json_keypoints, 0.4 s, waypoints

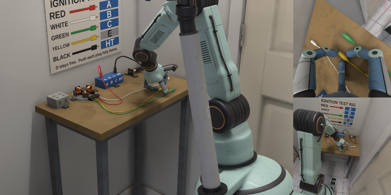R 389 -187 807, 4 -55 -83, -6 83 -56, 26, tips 0 -21 133, 18 9 132, -19 9 132. Base. Camera -608 1129 1480, 58 -71 -40, -77 -64 1
{"arm": {"points": [384.6, -120.7, 906.6, 390.7, -206.2, 819.6, 388.1, -168.3, 794.2], "thumb": [0.0, -21.3, 132.7], "index": [18.3, 9.2, 131.9], "middle": [-18.7, 9.1, 132.2]}, "base": [0.0, 0.0, 0.000]}

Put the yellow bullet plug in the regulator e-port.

{"arm": {"points": [384.0, -121.3, 901.5, 390.0, -202.9, 811.9, 387.9, -173.4, 792.0], "thumb": [0.0, -15.2, 132.7], "index": [14.3, 8.2, 133.0], "middle": [-13.6, 8.2, 133.2]}, "base": [-0.4, 0.2, 0.000]}
